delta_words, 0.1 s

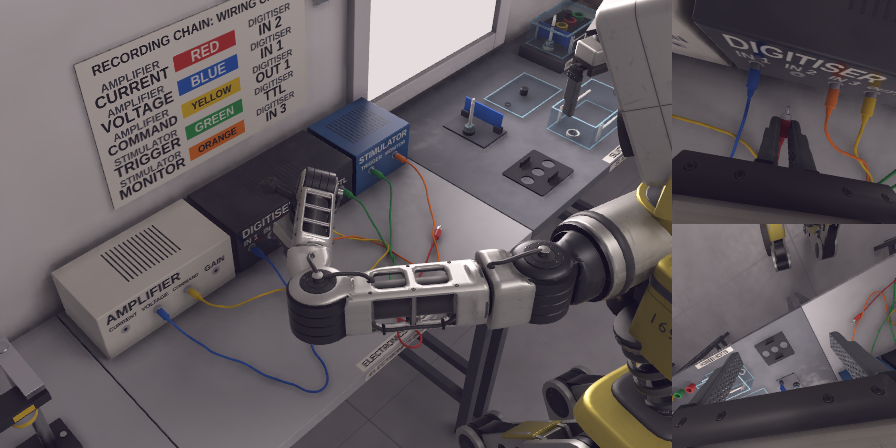R 461 733 1103, 0 100 0, -88 0 -48, 110. L -82 984 973, -24 94 24, 71 0 71, 12. Base. Camera 1821, 0 69 73, 100 0 0

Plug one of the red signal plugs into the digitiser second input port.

R right 0 L right 0 tipaway 0 close 12 B500500500
